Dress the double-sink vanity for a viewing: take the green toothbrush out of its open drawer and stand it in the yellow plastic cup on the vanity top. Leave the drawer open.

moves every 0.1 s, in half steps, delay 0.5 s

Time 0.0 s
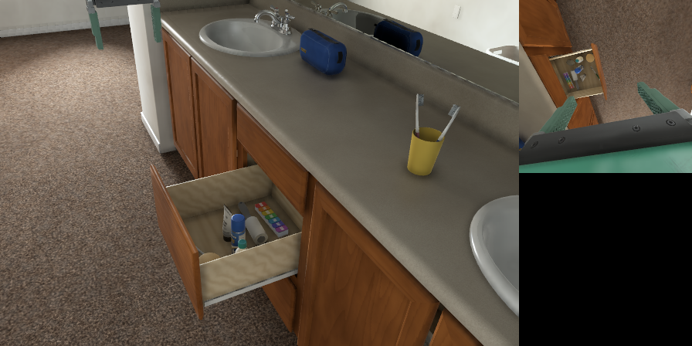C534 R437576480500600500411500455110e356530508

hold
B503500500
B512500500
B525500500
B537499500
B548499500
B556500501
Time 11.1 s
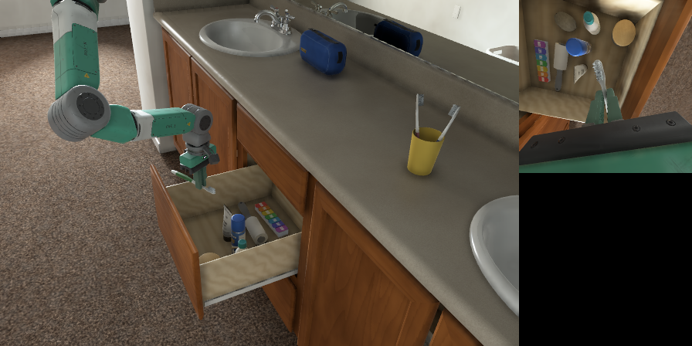C534 R463694521501600501443501418008e410603458

R532388447491484477500e468422465
R537388444489484469500e457422469
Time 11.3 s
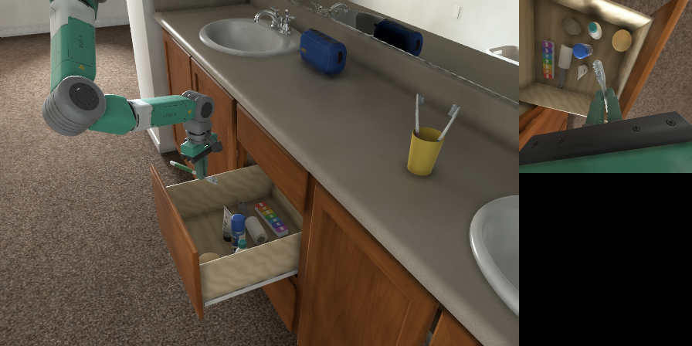C534 R465682517501600500447500415008e410596454

R545390446490484467500e453428474
R554390450491482464500e452436481
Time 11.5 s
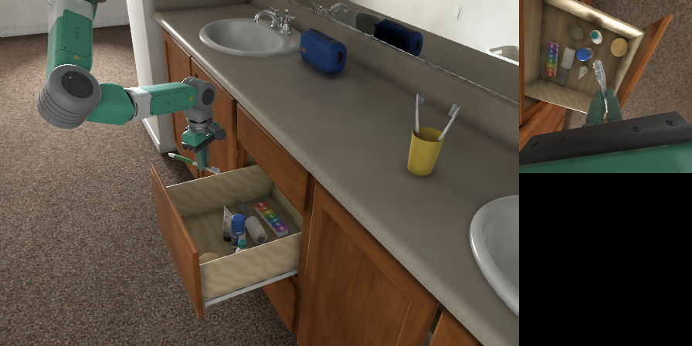C534 R468671512502600500452501412008e409589450

R564392454492482463500e455444487
R571396459494482462500e465450492
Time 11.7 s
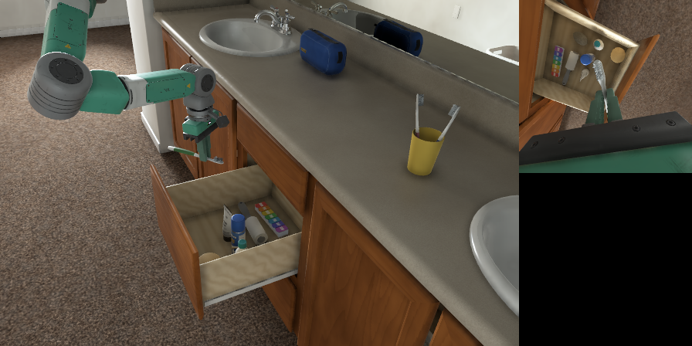C534 R471658506510599497459502409008e407581446

R581398465494484462500e475460493
R590402471494484462500e488472495
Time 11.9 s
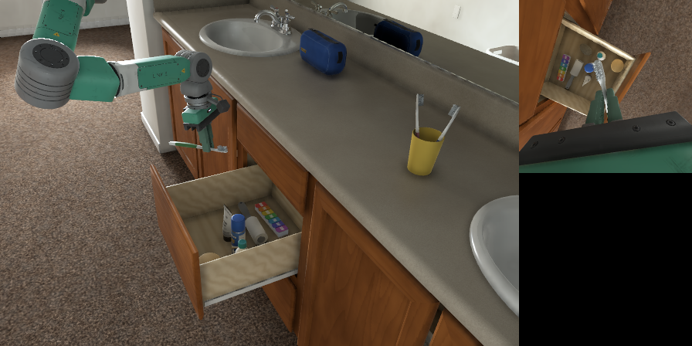C534 R474650502518598495463502407008e402574444

R597406476496484461500e496486498
R606414483498484460500e512498500
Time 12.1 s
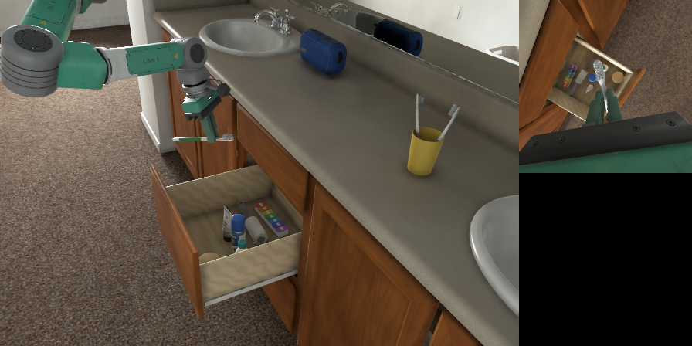C534 R480639497530595494468504405008e398568442

R611420492498484460500e523506500
R615426499499486462500e539516503
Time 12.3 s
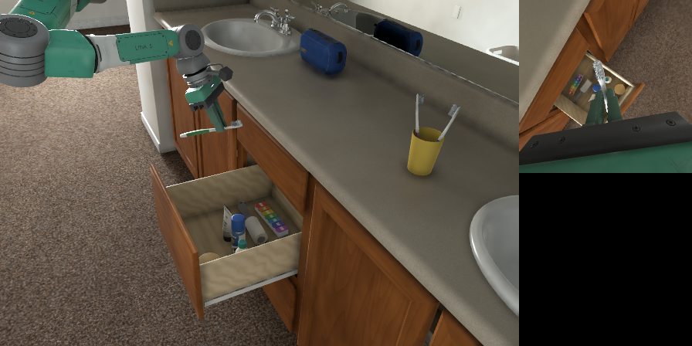C534 R487629493542591494475505403008e396564442

R617432502499490462500e551528508
R619438506500494461500e561540513
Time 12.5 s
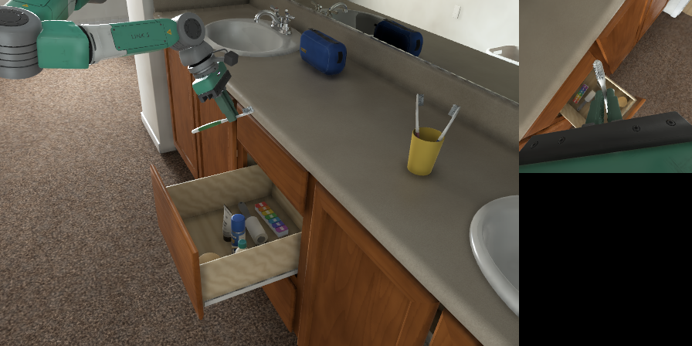C534 R496620491553585495480506402008e396562441

R621444509500498461500e565548516
R623450512501500462500e573554523
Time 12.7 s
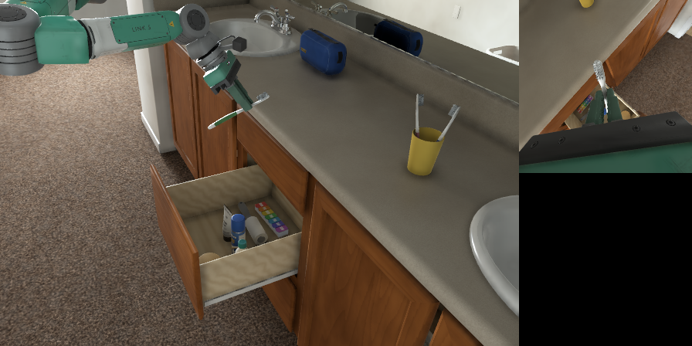C534 R506612489564577497487508401008e399562441

R622454515502500464500e580554530
R611462517502500471500e578542531
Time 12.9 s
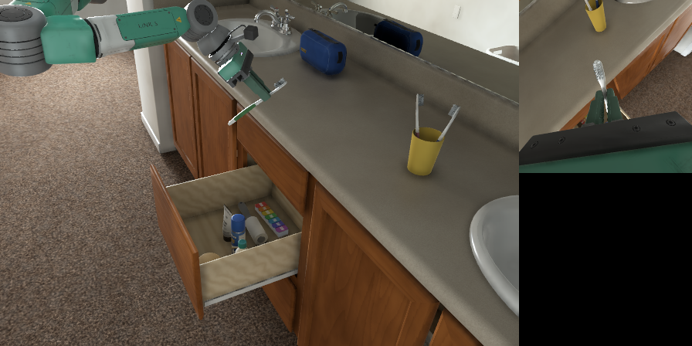C534 R520603489575567501493509401008e403564442

R598470518500502479500e575526531
R581478516499502487500e566510527
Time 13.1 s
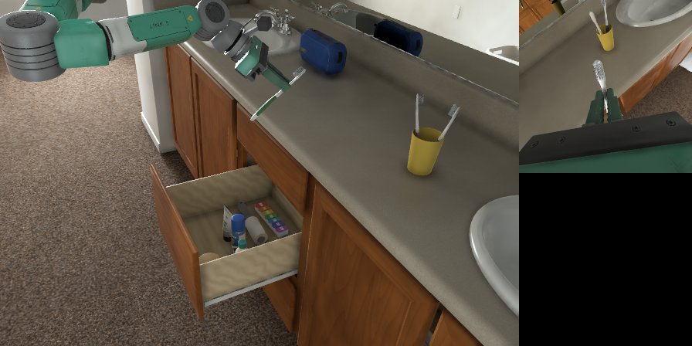C534 R529599489581559501495509401008e410568443

R563484512e554500522
R535492505
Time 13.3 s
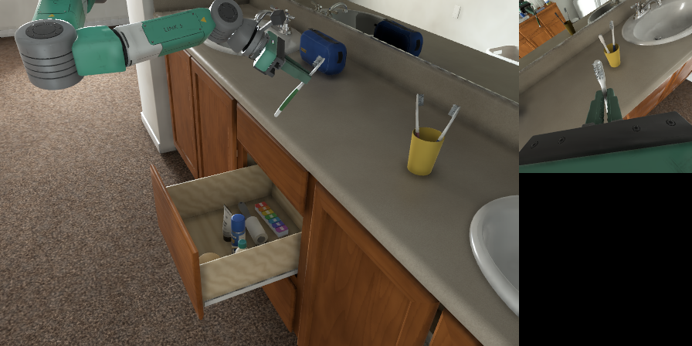C534 R541594491587549502496510401008e417572446

hold
hold
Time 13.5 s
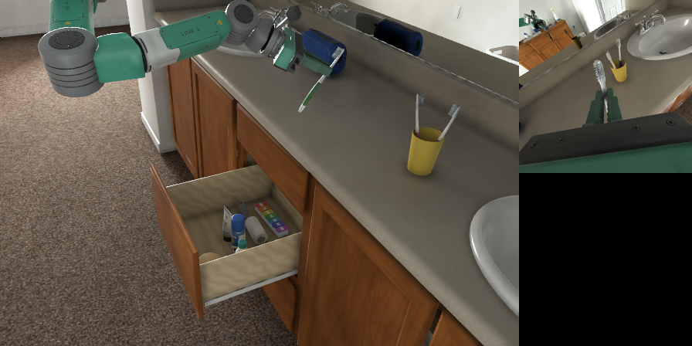C534 R551590492591541502498511401008e425575449

R499502503
hold
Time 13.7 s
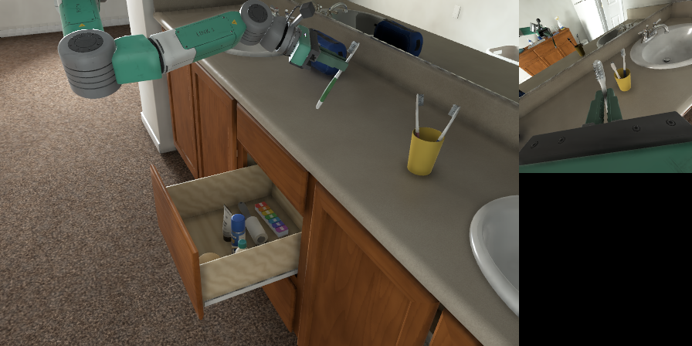C534 R559588494593538501497511401008e430575451

B504500500
B516499500
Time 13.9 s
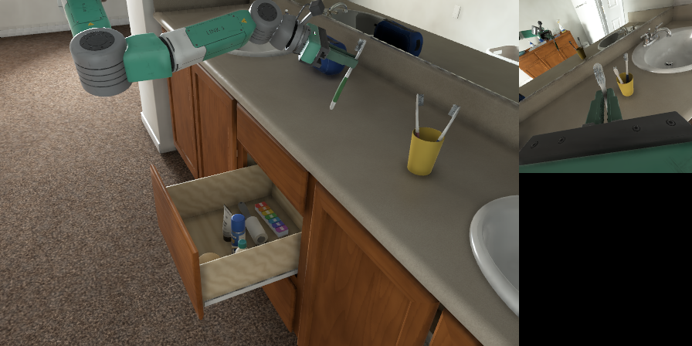C534 R562587494593537501497511401008e432575451

B533499500
R501498495 B545500501
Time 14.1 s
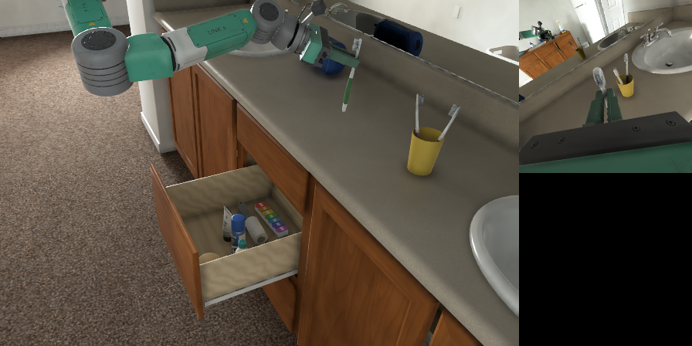C534 R562587494593537501497511401008e432575451

B547500501
B540499501
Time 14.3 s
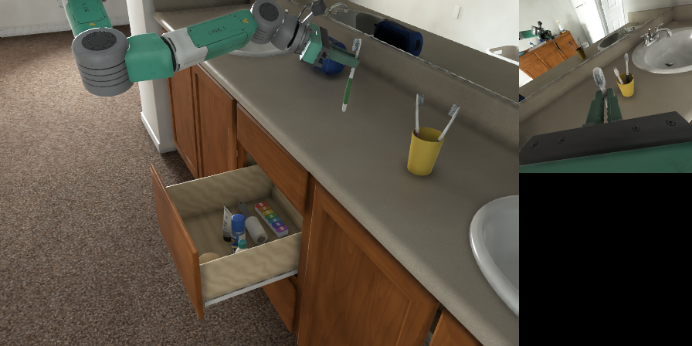C534 R562588494593537501497511401008e432575451

B524499500
hold
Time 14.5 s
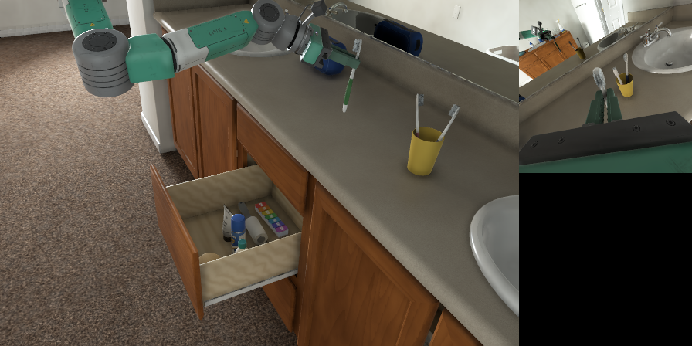C534 R563588491593537501497511401008e435575446

hold
hold
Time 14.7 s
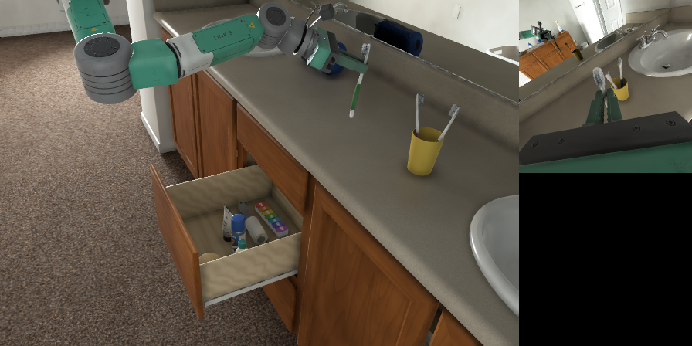C534 R568587482593537501497511401008e440575437

hold
hold
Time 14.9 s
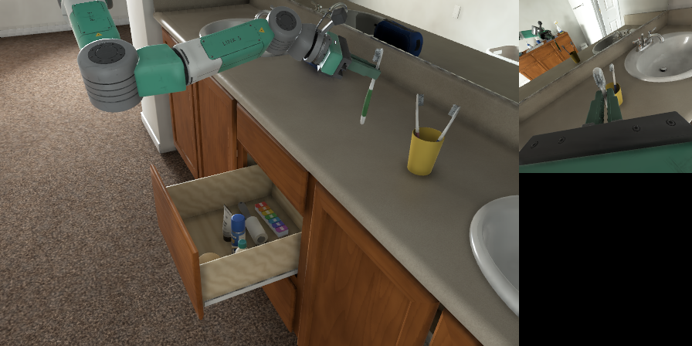C534 R572587474593537501497511401008e442575431

hold
hold
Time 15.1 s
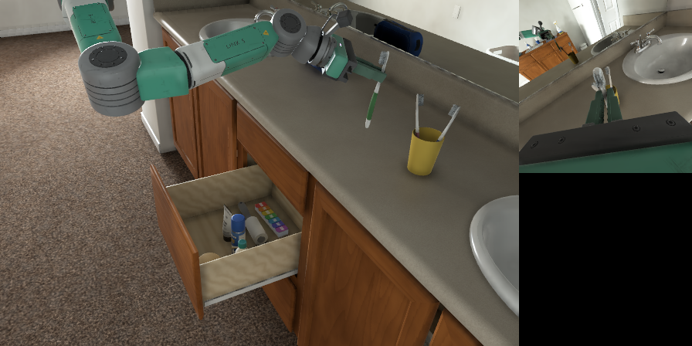C534 R572588474593537502497511401008e442575431

R525498499501500497500
R552498498500498493500
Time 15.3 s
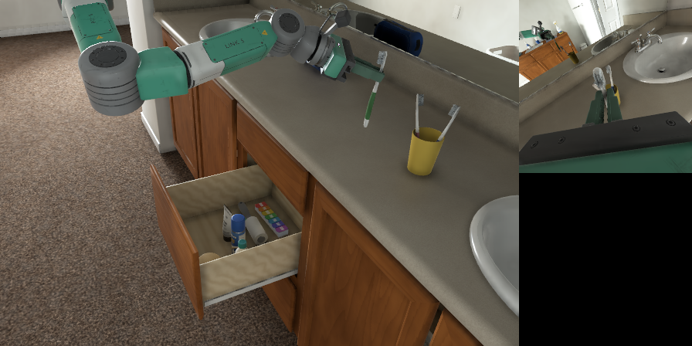C534 R572588474593537501497511401008e442575432

R579496496502498487500
R587496491503496485500
R596496491503496482500e557510539
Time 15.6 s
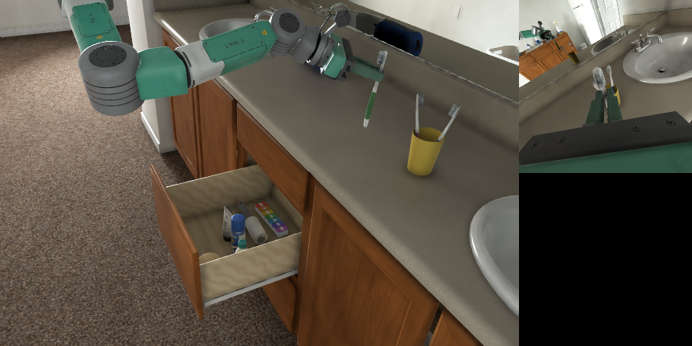C534 R572588474593537501497511401008e442575432

R599498492502496480500
R585510495501496486500
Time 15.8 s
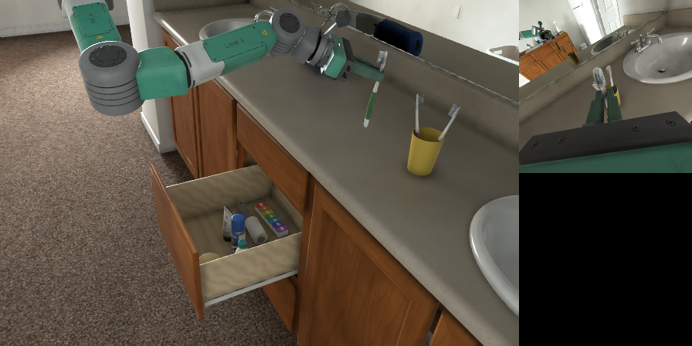C534 R574587474593536502498511401008e445575433

R565526497499498491500
R537542497
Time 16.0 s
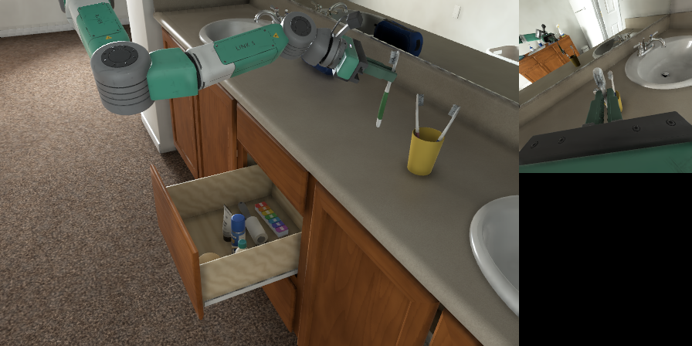C534 R582587474595532503499512401008e450577436

R518556499
R504562500
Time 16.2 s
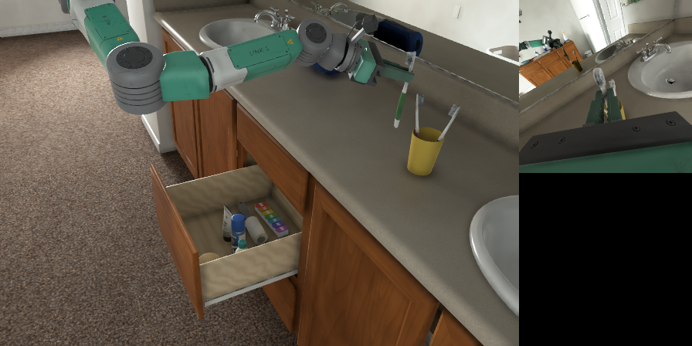C534 R592587473596527505501513401008e456577440

R501566497
R500564500
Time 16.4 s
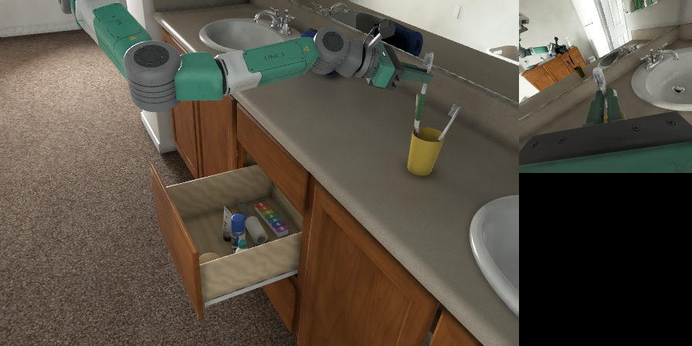C534 R600588472597522506504513401008e461578444

R500564500
R498560501
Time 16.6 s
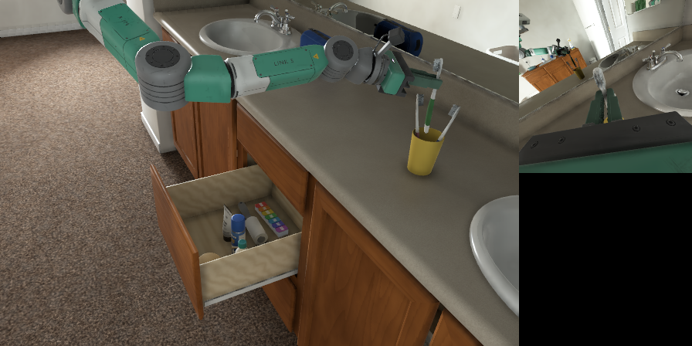C534 R603592472598521506504512401008e462582447

R499552498
R499540498
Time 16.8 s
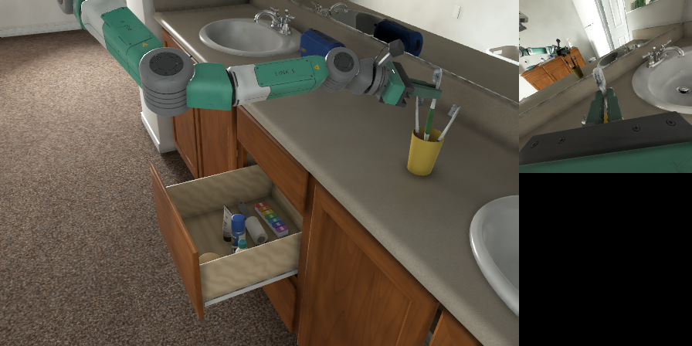C534 R604598472598521506503512401008e462586449

R500528500
R501516502
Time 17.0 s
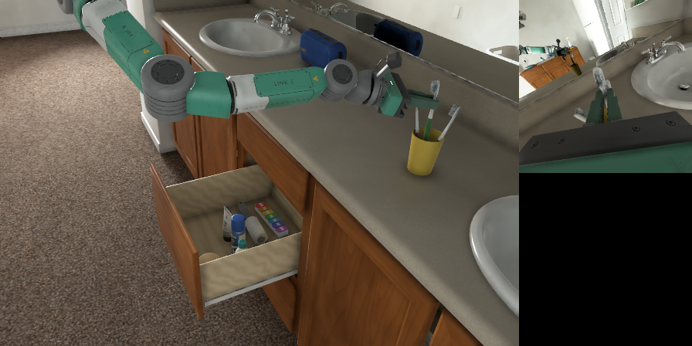C534 R604605472598521506504512401008e462590451

R500506500
hold
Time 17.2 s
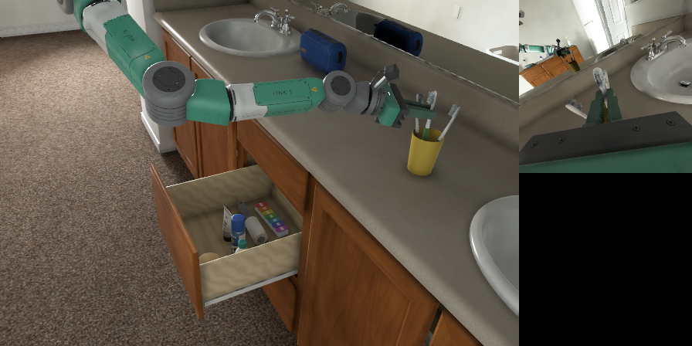C534 R603612472598521506503512401008e461593453

hold
R500500500500500500517
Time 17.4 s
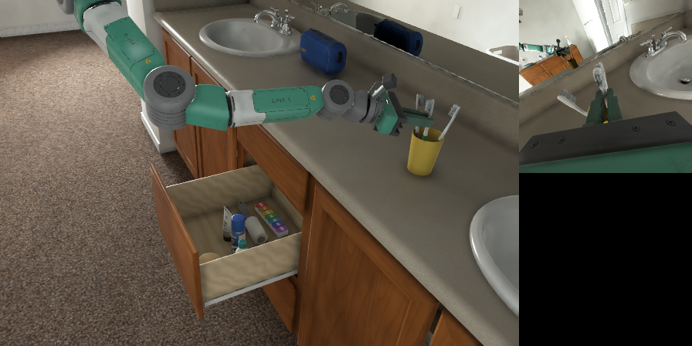C534 R603615472598521506503513401008e461595454

hold
hold
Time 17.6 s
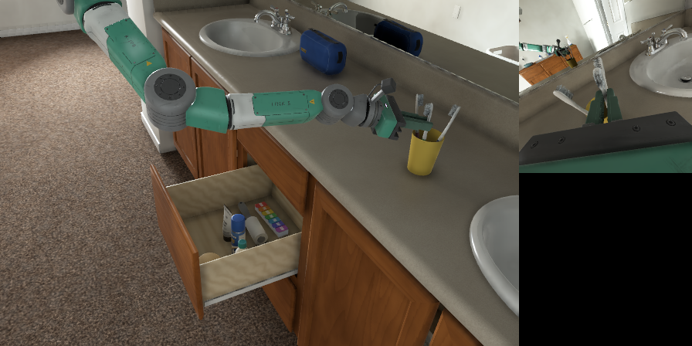C534 R604615472598521506503512401008e461596455

hold
R493498500
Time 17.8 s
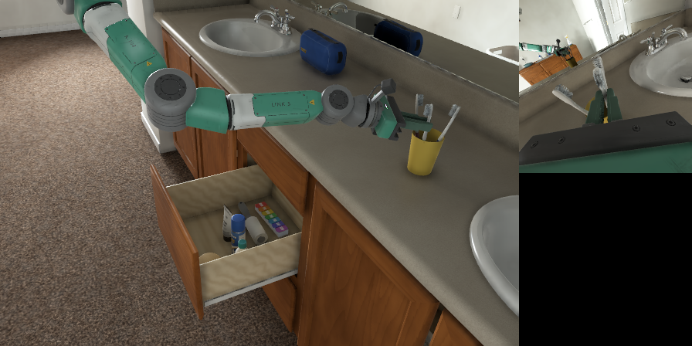C534 R603615472598521506503512401008e461596454

R478496499
R461492497e465506472
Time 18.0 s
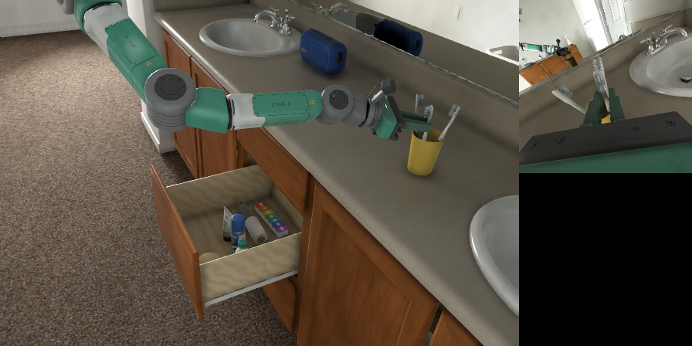C534 R603615472598521506503512401025e461596455

R444490495
R433486495500500500527
R421486495
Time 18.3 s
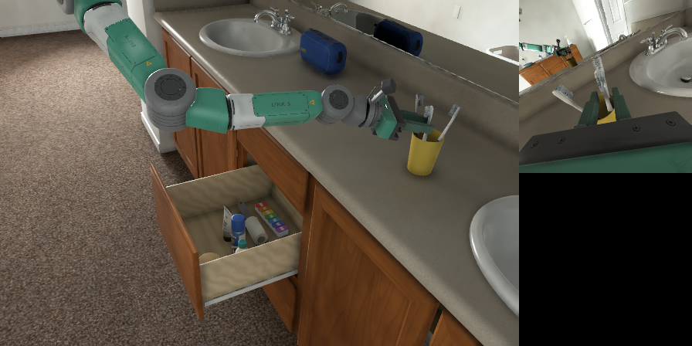C534 R603615472598521506503512401025e461596454

R414482494502500499540
R414482494502500499535
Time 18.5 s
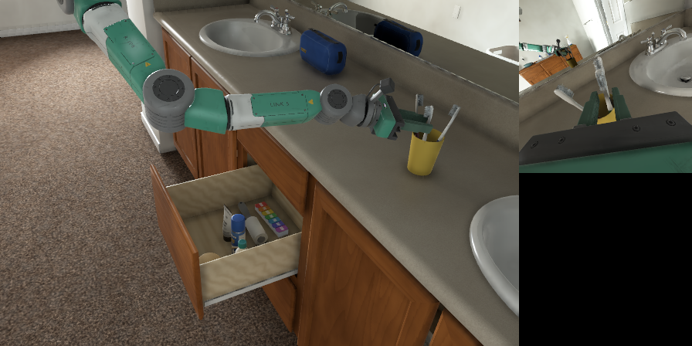C534 R600615472598521506503513401025e458597452

R421484495500498500540
R435488496
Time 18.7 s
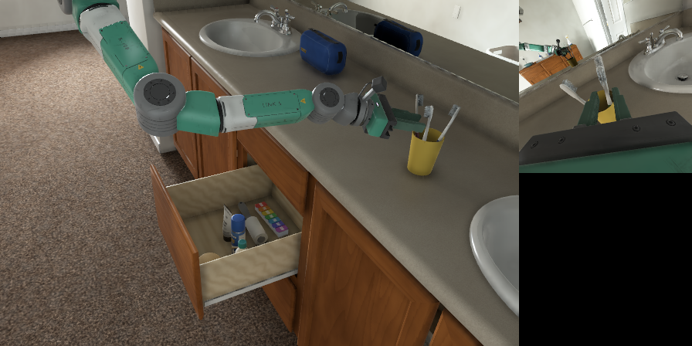C534 R595614471598521506503512401025e452598448

R454492496
R477496500e479496491
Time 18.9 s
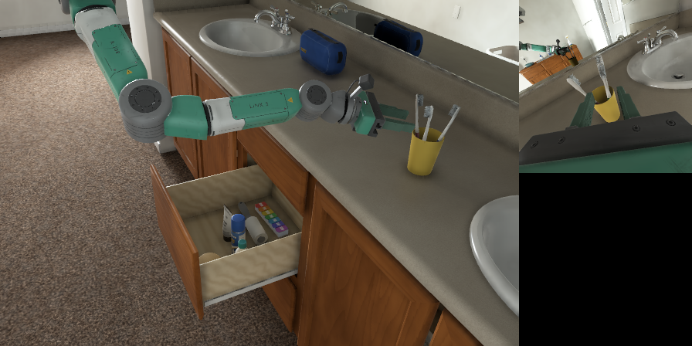C534 R587612471598521506503513401061e444600445

Re494494494
R502498499500500500500
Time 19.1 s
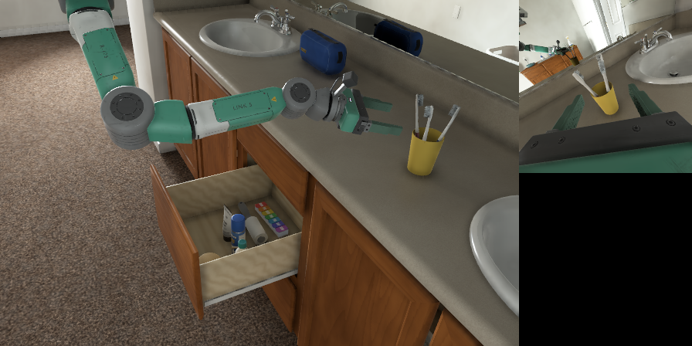C534 R579610471598521506503513401096e437602443

hold
hold
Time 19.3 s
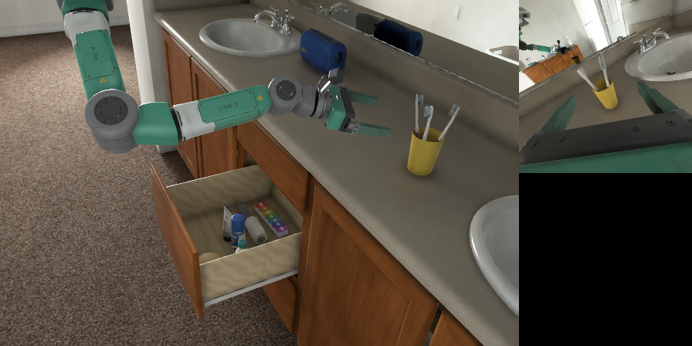C534 R573609470598521506504513401110e432602441

hold
hold
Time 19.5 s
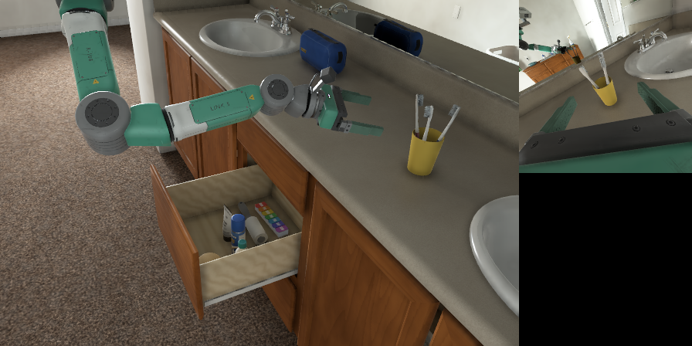C534 R571609470598521506504513401110e431602440

hold
hold
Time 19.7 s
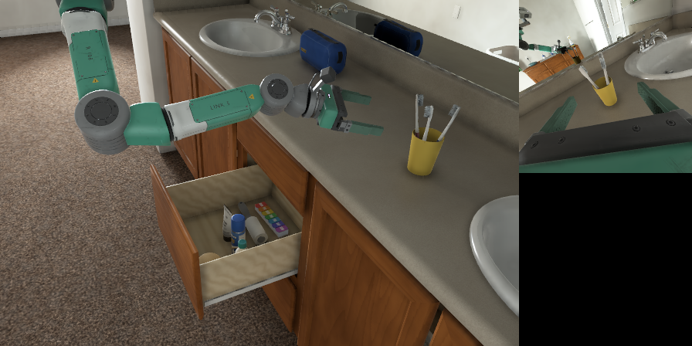C534 R571609470597521506504513401110e431602440

hold
hold
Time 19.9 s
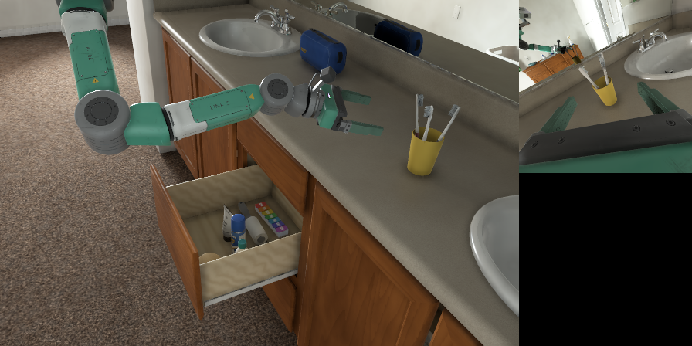C534 R571609470597521506504513401110e431602440

hold
hold
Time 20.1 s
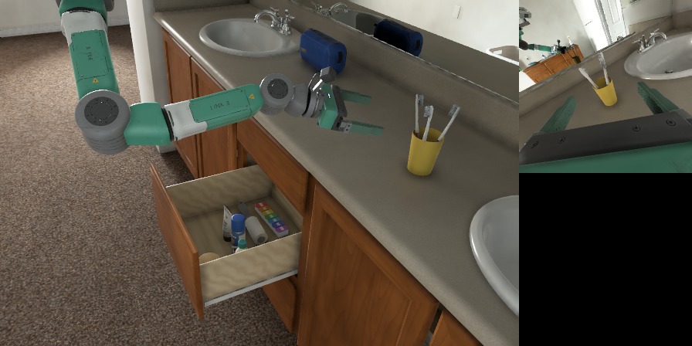C534 R571609470597521506504513401110e431602440

hold
hold
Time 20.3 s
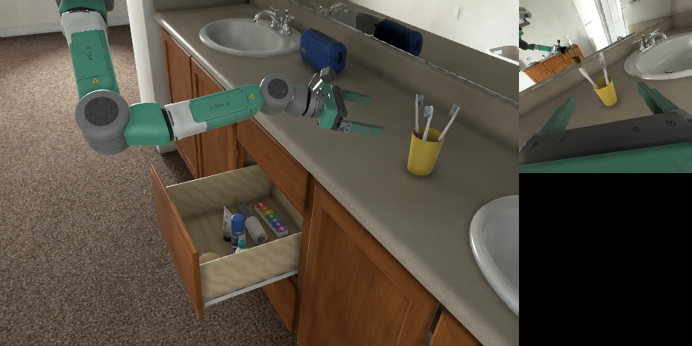C534 R571609470597521506504513401110e431602440

hold
hold
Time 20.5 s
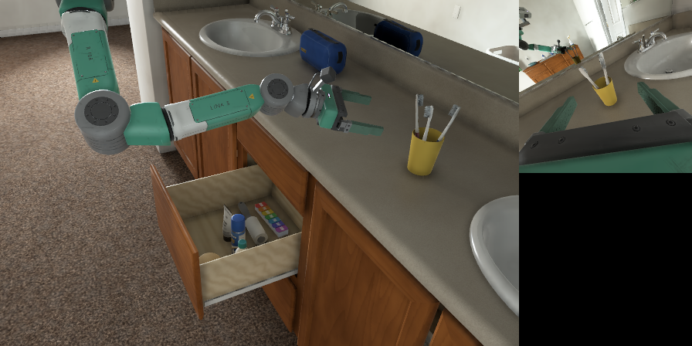C534 R571609470598521506504513401110e431602440

done
